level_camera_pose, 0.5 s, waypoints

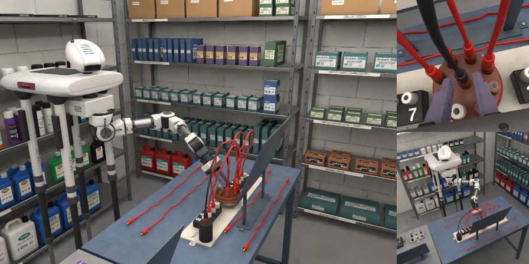R 120 716 1418, 61 72 -33, -47 -1 -88, 27. Base. Camera 835, 0 31 95, 100 1 0
R530679605561572467453499412027 B500500500

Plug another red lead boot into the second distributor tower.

R517671618550580468441504419031
